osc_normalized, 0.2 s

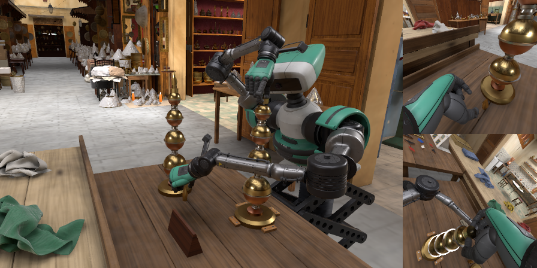R 385 117 404, -1 0 -100, 81 59 -1, 13, tips 17 27 106, 17 66 108, 6 43 65, -10 40 59, -21 40 53. L 585 -48 90, -29 -49 -82, -86 50 0, 21, tips 15 -21 125, 15 -72 125, 6 -43 74, -10 -40 66, -21 -39 60. Base. Camera 950 877 578, -41 -87 -29, -91 42 2

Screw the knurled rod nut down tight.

[-0.007, -0.005, 0.000, -0.003, 0.001, -0.609, 1.00, -0.004, 0.006, -0.001, 0.000, 0.000, 0.000, 0.000, 0.003, -0.006, 0.000, 0.000, 0.000, 0.000, 0.000, 0.000, 0.000, 0.000, 0.000, 0.000, 0.000, 0.000, 0.56, 0.000, 0.000, 0.000, 0.000, 0.000, 0.000, 0.000, 0.000, 0.000, 0.000, 0.000, 0.000, 0.000, 0.000, 0.000, 0.000, 0.000, 0.000]
